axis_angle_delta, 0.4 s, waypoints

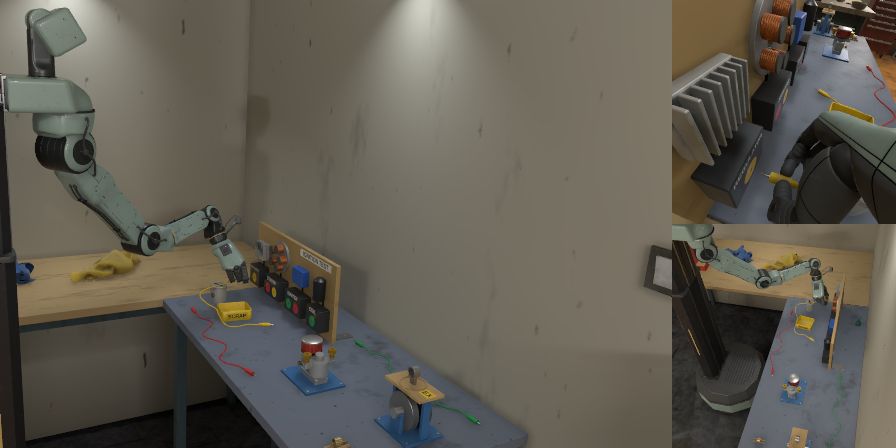R 702 250 52, 40 14 -90, -6 -98 -18, 0, tips 23 42 129, 25 66 131, 8 54 75, -13 51 68. Base. Camera -209 -1762 830, 52 82 -24, 85 -52 7

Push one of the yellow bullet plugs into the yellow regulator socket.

position: 1.3 0.0 0.0; rotation: 0.00 0.00 -1.00 1.5; thumb: 0.1 0.9 -0.3; index: 0.1 -0.8 -0.4; middle: 0.0 0.0 0.1; ring: 0.0 0.0 0.0
base: 0.0 0.0 0.0
